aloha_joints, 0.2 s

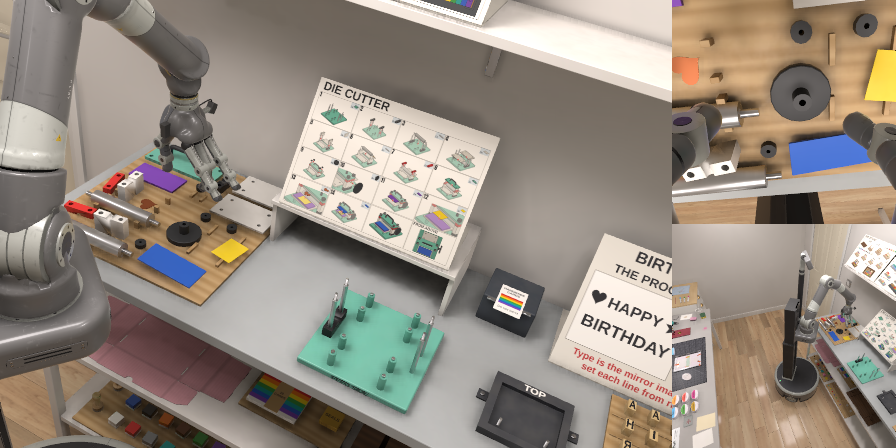R joints -60 23 -19 110 -7 57 85, 419 349 160, 1 -2 -100, 47 -88 3, 90, tips 0 -58 176, 30 125 157, 0 55 178, -30 124 157. Torso joints 793. Camera 45 -854 1011, 45 66 -60, 88 -46 15
[-1.054, 0.409, -0.324, 1.914, -0.127, 0.991, 1.480, 0.59, 0.000, -0.058, 0.176, 0.030, 0.125, 0.157, 0.000, 0.055, 0.178, -0.030, 0.124, 0.157, 0.793]

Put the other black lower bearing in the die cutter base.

[-1.082, 0.528, -0.371, 1.786, -0.066, 1.031, 1.729, 0.59, 0.000, -0.058, 0.176, 0.030, 0.125, 0.157, 0.000, 0.055, 0.178, -0.030, 0.125, 0.157, 0.793]
